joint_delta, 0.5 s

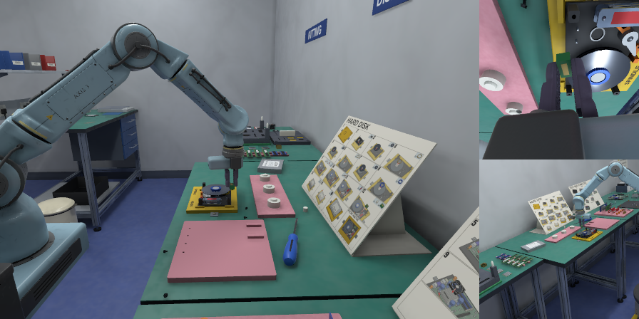R joints 59 45 -4 89 -11 54 91, 332 -504 892, 0 0 -100, -18 98 0, 13. Torso joints 506. Base. Camera -508 -496 1219, 96 -3 -29, -3 -100 0

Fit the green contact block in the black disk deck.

R485487471556546451588487
